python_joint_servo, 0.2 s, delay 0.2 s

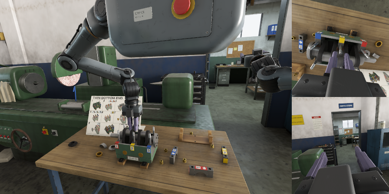R joints 20 54 -63 125 55 -19 23, 535 -207 1333, 97 16 19, 14 -98 10, 80. L joints -7 67 -46 132 -63 -52 -38, 152 285 998, -1 1 -100, -26 97 1, 20. Torso joints 676. Base. Camera -423 -169 1370, 81 52 -28, 52 -85 -5
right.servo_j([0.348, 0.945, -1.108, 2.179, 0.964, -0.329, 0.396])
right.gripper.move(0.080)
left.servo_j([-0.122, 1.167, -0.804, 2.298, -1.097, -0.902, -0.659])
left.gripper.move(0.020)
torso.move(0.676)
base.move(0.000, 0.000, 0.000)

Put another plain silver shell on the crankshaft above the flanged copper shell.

left.servo_j([-0.148, 1.180, -0.808, 2.288, -1.019, -0.902, -0.731])
left.gripper.move(0.000)
